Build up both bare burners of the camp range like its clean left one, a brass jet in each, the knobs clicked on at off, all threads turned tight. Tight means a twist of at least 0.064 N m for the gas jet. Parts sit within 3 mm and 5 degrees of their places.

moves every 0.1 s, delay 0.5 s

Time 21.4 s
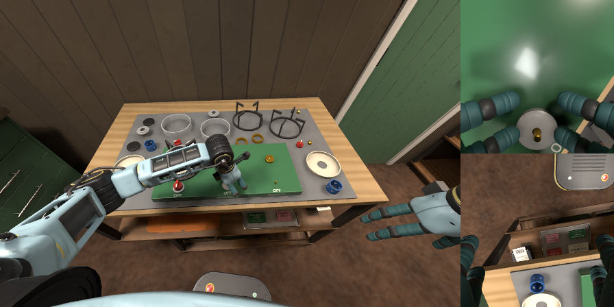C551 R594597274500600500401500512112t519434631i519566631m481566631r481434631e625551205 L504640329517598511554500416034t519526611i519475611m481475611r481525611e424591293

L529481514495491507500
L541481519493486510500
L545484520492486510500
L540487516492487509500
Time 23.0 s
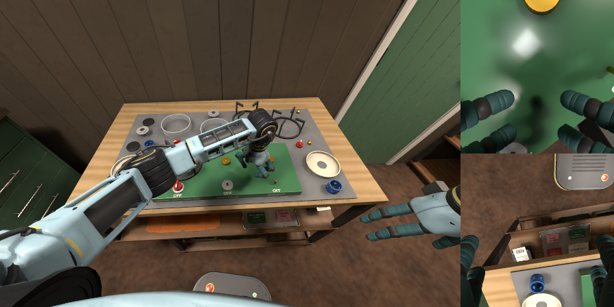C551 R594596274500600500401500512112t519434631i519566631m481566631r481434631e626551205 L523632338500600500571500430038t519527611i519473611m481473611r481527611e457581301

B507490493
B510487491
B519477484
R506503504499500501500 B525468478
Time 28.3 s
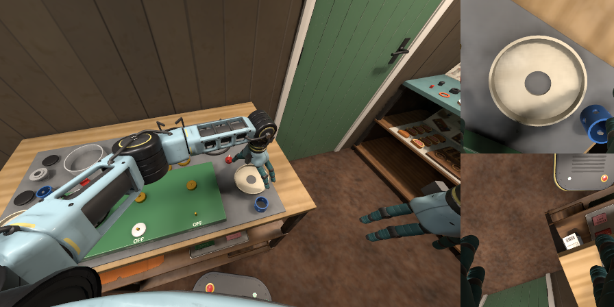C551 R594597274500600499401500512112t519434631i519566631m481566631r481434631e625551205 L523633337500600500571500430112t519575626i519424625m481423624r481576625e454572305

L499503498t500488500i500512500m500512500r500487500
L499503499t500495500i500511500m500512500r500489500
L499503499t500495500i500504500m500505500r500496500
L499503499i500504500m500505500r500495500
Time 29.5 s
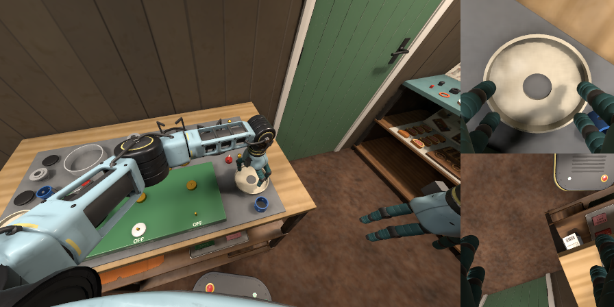C551 R594597274500600499401500512112t519434631i519566631m481566631r481434631e625551205 L523637337500600500571500430075t519545631i519454631m481455631r481545631e454574304

L499508499
L499513499
L499516499
L499515499t500507500i500494500m500494500r500506500
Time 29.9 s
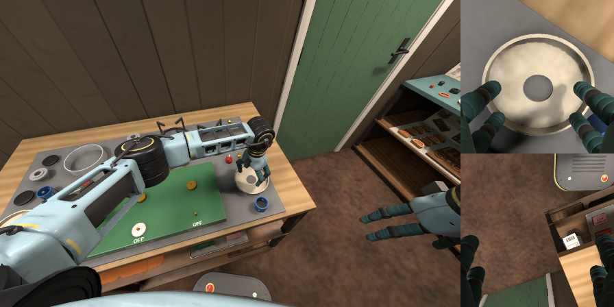C551 R594597274500600499401500512112t519434631i519566631m481566631r481434631e625551205 L522638337500600500571500430074t519545631i519455631m481456631r481545631e454574304

L499510499t500511500i500489500m500489500r500510500
hold
hold
L499498499
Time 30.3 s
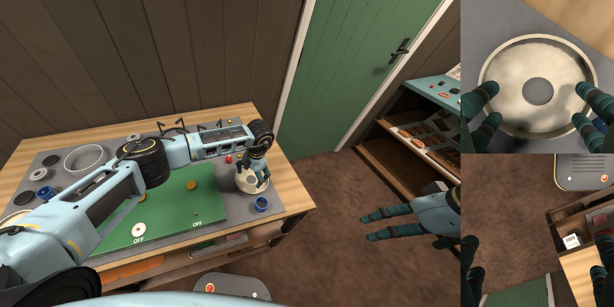C551 R594597274500600499401500512112t519434631i519566631m481566631r481434631e625551205 L522642337499600500571500430075t519546631i519454631m481454631r481546631e455576303

L497490499m500496499r500503499
L492480498t500503499i500496499m500495499r500504499
L477473494t500504499
L461471491i500495498m500494498r500505499
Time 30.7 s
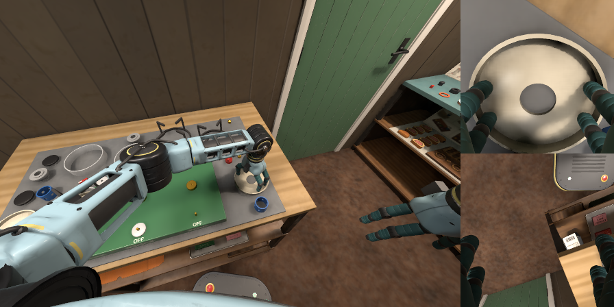C551 R594597274500600499401500512112t519434631i519566631m481566631r481434631e625551205 L522645337500600500571500430092t519554632i519446632m481447632r481554632e455577303

L447473489m500493498r500506499
L441475488t500505499i500494498
L438478487i500493498m500492498
L438479486t500506499m500491498r500507498
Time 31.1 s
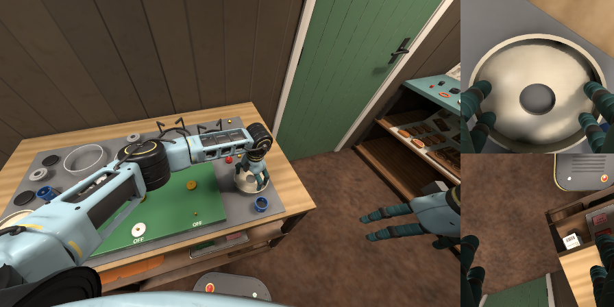C551 R594597274500600499401500512112t519434631i519566631m481566631r481434631e625551204 L521641337500600500571500430092t519554632i519446632m481447632r481554632e450575304

L437481486i500492498
L437483486t500506498m500490497r500508498
L438486486t500507498i500491498m500489497
L441491487i500490498r500509498
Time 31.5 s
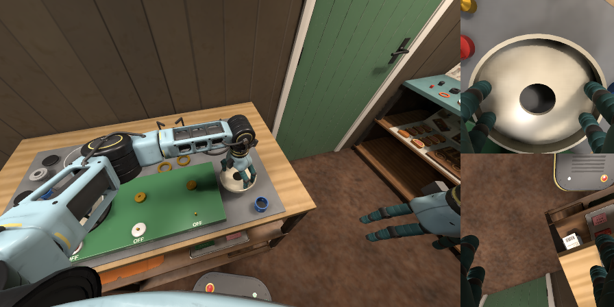C551 R594597274500600499401500512112t519434631i519566631m481566631r481434631e625551204 L503632333500600501571501430092t518554632i519447631m481447632r481554632e429572304

L453502489m500488497
L468511493t501508498i500489498m500487497
L483511496i500489497r500510497
Li500488497m500486497r500511497
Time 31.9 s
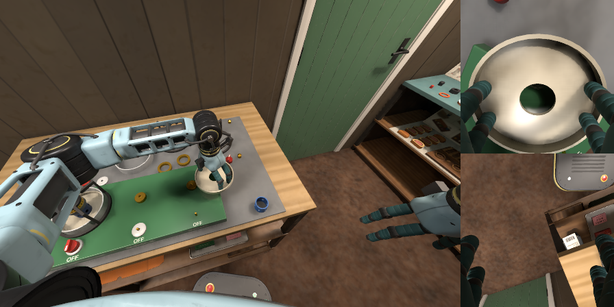C551 R594597274500600499401500512112t519434631i519566631m481566631r481434631e625551204 L479625328501600501571500430092t518554631i519447631m481447632r481554632e408568297

Lt501509498m500486496
Lt501509497m500485495r500512496
Lt501510497i500487496
L499500499m500484495r500513496
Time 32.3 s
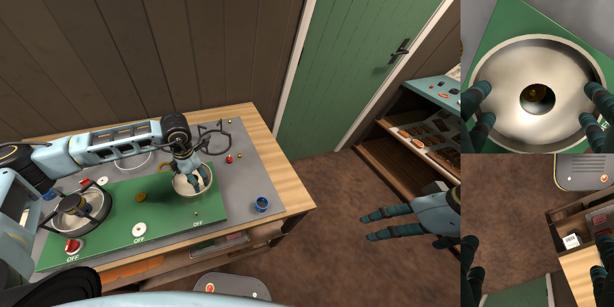C551 R594597274500600499401500512112t519434631i519566631m481566631r481434631e626551205 L467627326500600501571500430092t518554632i519446632m481447632r481554632e399567290

L500505500t501511497i500486496m500483495
L500510500r500514496
L500512500i500485496m500482495
L500512499t501512497i500484495m500482494r500515496
L500511499m500481494
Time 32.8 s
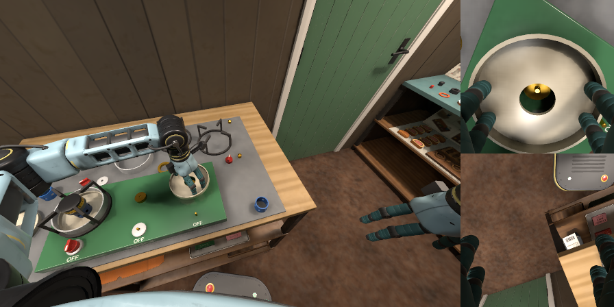C551 R594597274500600499401500512112t519434631i519566631m481566631r481434631e625551205 L466628325500600500571500430092t518554631i519446632m481447632r481554631e398567290

L500510499t501513497r500516496
L500508499i500483494m500480493
L499507499t501513496i500482494m500479493r500517495
L499506499
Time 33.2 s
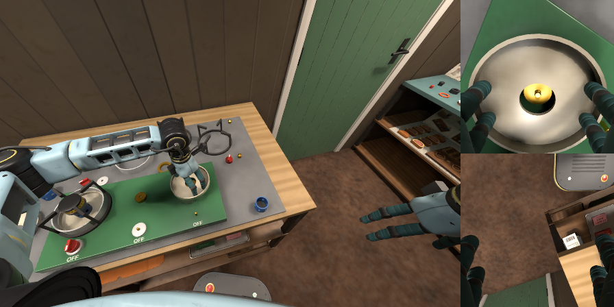C551 R594597274500600499401500512112t519434631i519566631m481566631r481434631e625551205 L466631326500600500571500430092t518554631i519446632m481447632r481554631e399568290

L499505499t502514495i500481494m500478492
Lm500477492r500518494
Li500480494m500476492
hold
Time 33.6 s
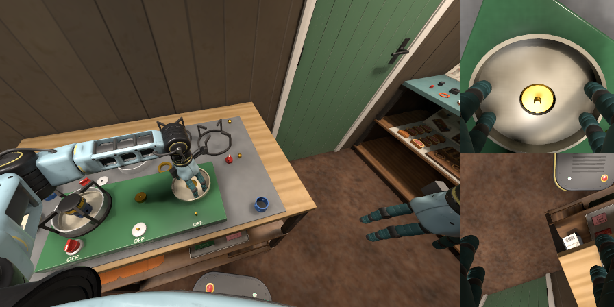C551 R594597274500600499401500512112t519434631i519566631m481566631r481434631e625551205 L466635326500600500571500430092t518555632i519447632m481447632r481554632e399570290

Lt502515495i500479493m500475491r500519493
Li500479493m500475491
Lt501502498i500494497m500492497r500505497
Lt500499500i500497499m500497499r500502499
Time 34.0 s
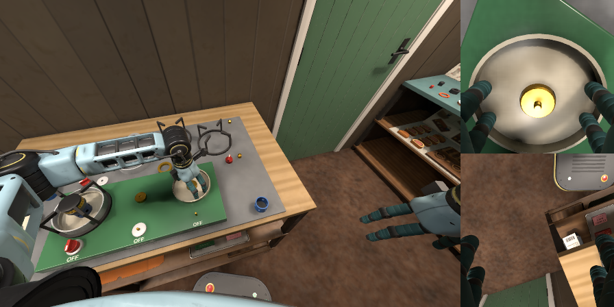C551 R594597274500600499401500512112t519434631i519566631m481566631r481434631e625551205 L466636326500600500571500430092t518554631i519446632m481447632r481554632e399570290

Lt500494501i500509501m500508501r500491501
Lt500487501i500520501m500520501r500481501
Lt500484500i500525500m500525500r500476500
Lt500486500i500521499m500521499r500479499
Lt500486498i500518497m500519497r500482497
Lt500506500i500489500m500488499r500512500
Lt500510500i500485500r500516500
Li500484500m500484500
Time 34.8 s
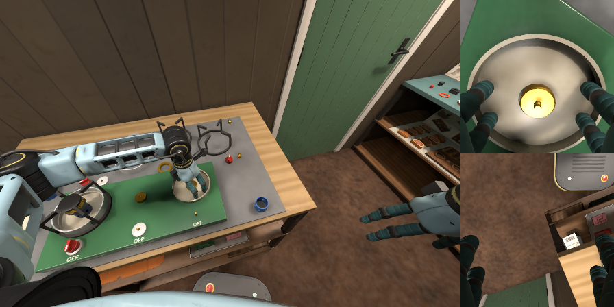C551 R594597274500600499401500512112t519434631i519566631m481566631r481434631e625551205 L466636326500600500571500430072t519545632i519457632m481456632r481543632e399570290

Li500491500r500510500
L500499499t500501500i500496500m500498500r500503500
L501492500i500499500
L503484503501500499500t500498500i500502500m500503500r500498500
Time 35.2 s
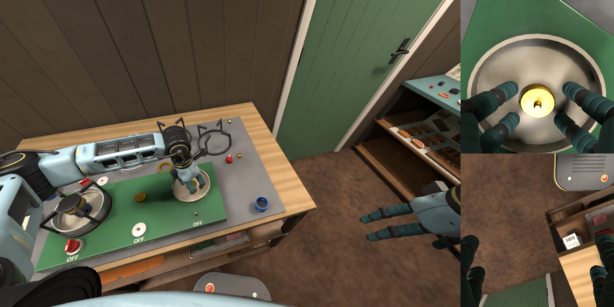C551 R594597274500600499401500512112t519434631i519566631m481566631r481434631e625551205 L466636326500600500571500430052t519536631i519468631m481468631r481532631e399570290

L511477511502500498500t500489500i500511500m500512500r500488500
L522476520503500497500t500489500i500512500m500512500
L533480530505500495500t500488500i500512500m500512500r500488500
L540486536506500494500t500488500i500512500m500512500r500488500
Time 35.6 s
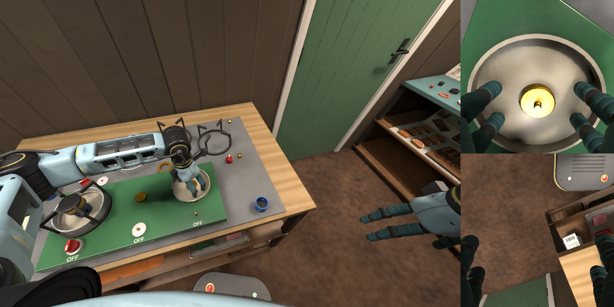C551 R594597274500600499401500512112t519434631i519566631m481566631r481434631e625551205 L466636326500600500571500430071t519544631i519456631m481457631r481544631e399570290

L543491539507500493500t500498500i500502500m500502500r500498500
L544495539507500493500t500494498i500509498m500509498r500491498
L544498540508500493500t500495500i500506500m500505500r500494500
L544501540508500493500t500494499i500508499m500508499r500492499
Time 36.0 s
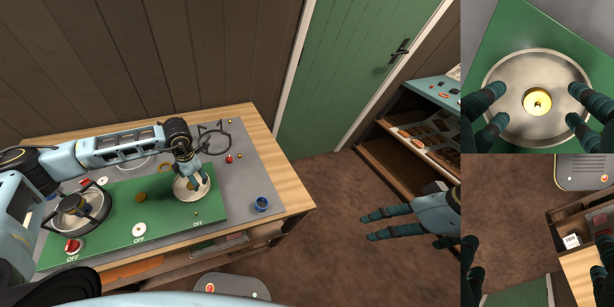C551 R594597274500600499401500512112t519434631i519566631m481566631r481434631e626551205 L471629331502600502571500430053t519534631i519465631m481466631r481535631e404569294

L544503540508500493500t500500501i500500501m500500501r500500501
L544505539508500493500t500497499i500505499m500504499r500495499
L542507538508500493500t500500501i500499500m500499500r500501500
L540510537508500493500t500499500
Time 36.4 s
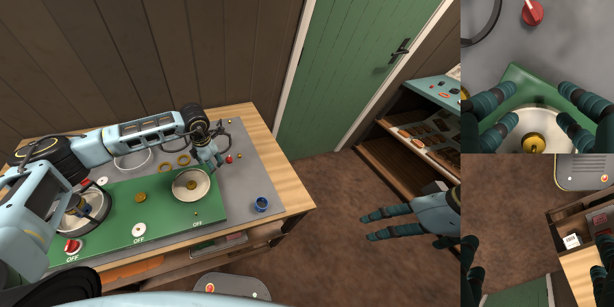C551 R594597274500600499401500512112t519434631i519566631m481566631r481434631e625551205 L487626345510599509571499430036t519526631i519474631m481474631r481526631e417570301

L532515530507500494500
L522519521506500496500m500499501
L511516511
L504509504
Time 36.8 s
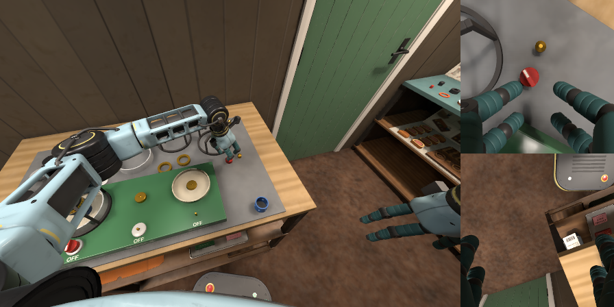C551 R594597274500600499401500512112t519434631i519566631m481566631r481434631e625551204 L503627359518597517571499430027t519522631i519479631m481479630r481521631e433571305

hold
L499501500501500499500
hold
hold
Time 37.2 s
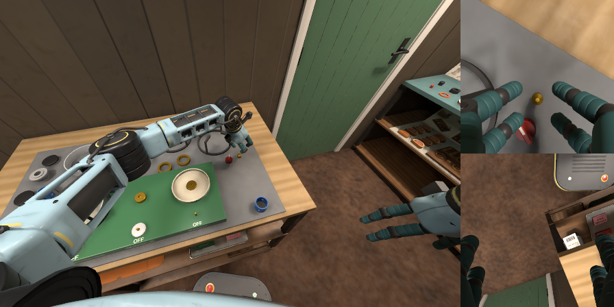C551 R594597273500600499401500512112t519434631i519566631m481566631r481434631e625551204 L514633369523595523571499429028t519522631i519477631m481477631r481523631e445572305

L499505498
L499511498
L499518498
L499521498
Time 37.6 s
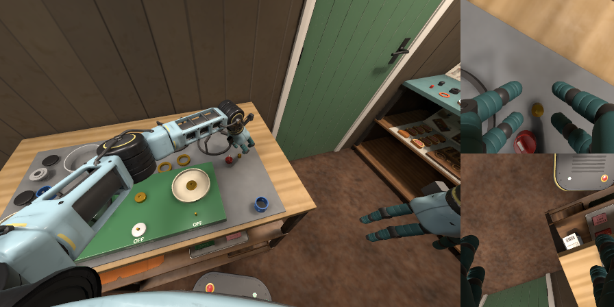C551 R594597274500600499401500512112t519434631i519566631m481566631r481434631e625551204 L515634370524594524571500429029t519522631i519477631m481477631r481523631e446573305

L499520498
L499515499t500495500i500504500m500506500r500496500
L499509499
Li500504500r500496500
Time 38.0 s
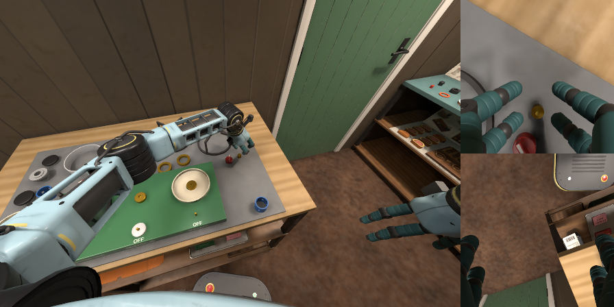C551 R594597274500600499401500512112t519434631i519566631m481566631r481434631e625551204 L515637370524594524571500429029t519522631i519477631m481477631r481523631e446574305

Lt500495500i500504500m500505500r500496500
L499500499i500504500r500496500
Li500504500r500496500
Lt500498499i500503499m500506498r500497499
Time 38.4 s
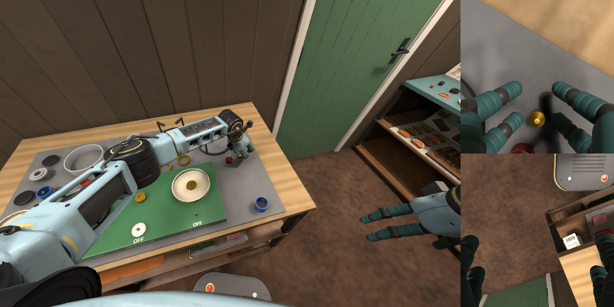C551 R594597273500600499401500512112t519434631i519566631m481566631r481434631e625551204 L515644370524594524571500429025t519520631i519479631m481480631r481521631e448577304

Lt500493497i500510496m500514495r500490496
Lt500489495i500516493m500520491r500484493
Lm500519492r500484493
Lt500495498i500508497m500517493r500485494
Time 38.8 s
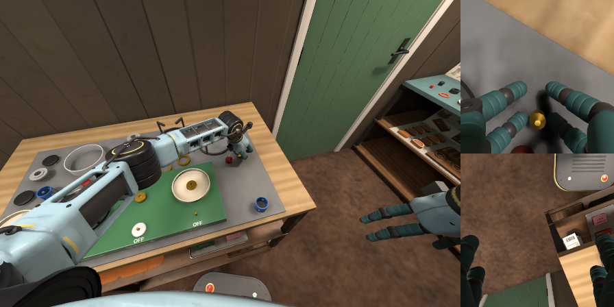C551 R594597274500600499401500512112t519434631i519566631m481566631r481434631e625551205 L515644370524594524571500429014t519514631i519484631m481483632r481516631e448577304

Lt500508503i500492504m500500501r500499501
L499497499
L498489499r500498501
L497477499500499500500
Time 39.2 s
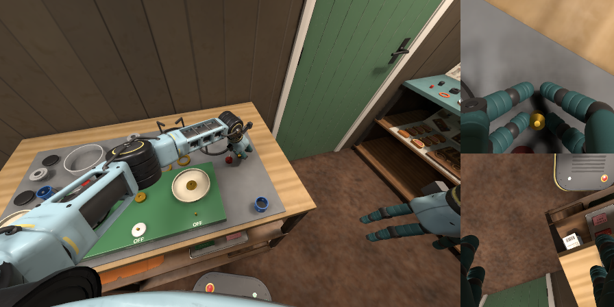C551 R594597274500600499401500512112t519434631i519566631m481566631r481434631e625551204 L515644370524594524571500429000t519507628i519494627m481486631r481515630e448577304

L493462496500496500500i500498501r500497500
L487452493500493500500t500500501r500497500
L474451486500486500500m500503499
L463456481500480500500r500496499
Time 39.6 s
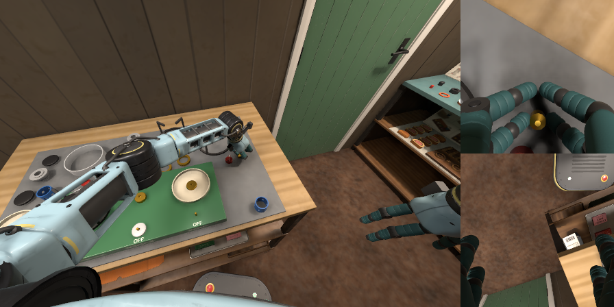C551 R594597274500600499401500512112t519434631i519566631m481566631r481434631e625551205 L515644370524594524571500429008t519513630i519489630m481484632r481516631e448576304

L452467475499474500500m500504499
L446478472499470500500m500504498
L443488470499467500500r500496498
L442495470499466500500m500505498
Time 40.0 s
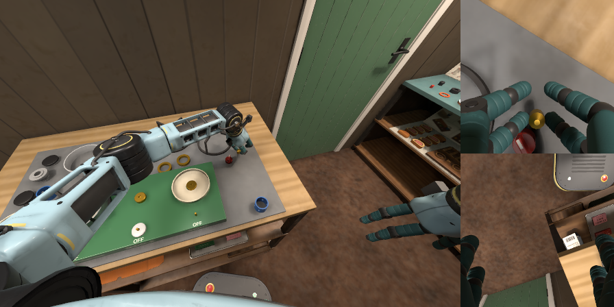C551 R594597273500600499401500512112t519434631i519566631m481566631r481434631e625551204 L512631369523594526575500433012t519514631i519486631m481484632r481515632e438571306

L442498470499466500500
L442499470499467500500r500496498
L441500470498467500500m500505498r500495498
L441500470498466501500m500506498
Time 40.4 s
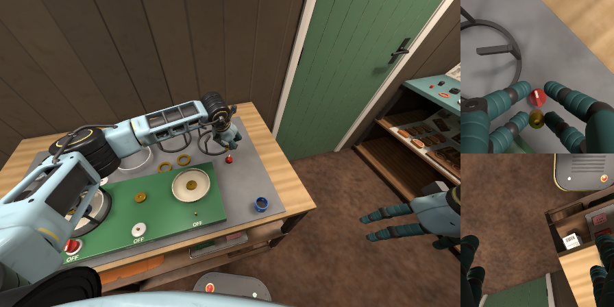C551 R594597274500600499401500512112t519434631i519566631m481566631r481434631e625551204 L496620360514594532592500460012t519514631i519486631m481484632r481515632e420568302

L441500470498466501500
L442499470499466501500
L441500470499466501500m500506498
L441500470499466501500
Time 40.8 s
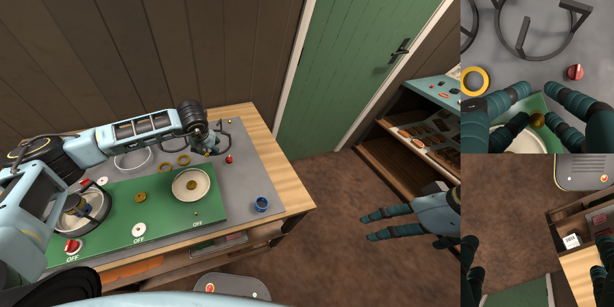C551 R594597274500600499401500512112t519434631i519566631m481566631r481434631e625551204 L475619350501593536600499500012t519514631i519486631m481484631r481515631e405568295

L441500470499466501500m500507498r500494498
L442499470499466500500
L442500470499466500500
L442502470499466500500m500507498
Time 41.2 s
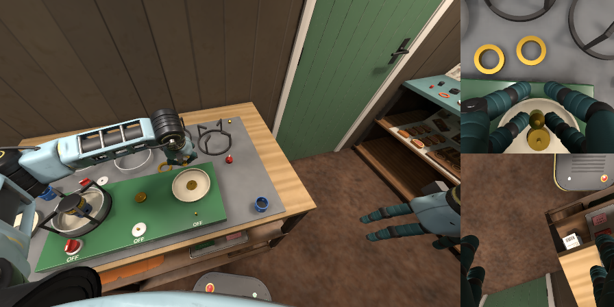C551 R594597274500600499401500512112t519434631i519566631m481566631r481434631e625551205 L454619340487594532592499540012t519514631i519486631m481485631r481515631e393566284

L443506471499467501500
L447509473499469501500m500508498
L459515480499476501500
L473520486499485500500
